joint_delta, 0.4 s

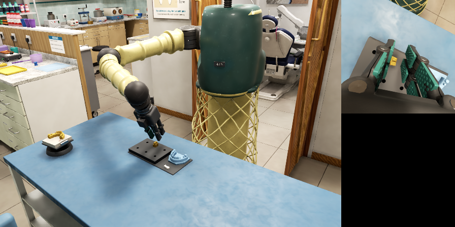R joints 85 34 91 84 108 101 60, 756 -125 77, -43 7 -90, 15 99 0, 24. Torso joints 680. Camera 1625 325 611, -83 -37 -42, -39 92 -4

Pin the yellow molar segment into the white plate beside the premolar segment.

R493500495499495493495500
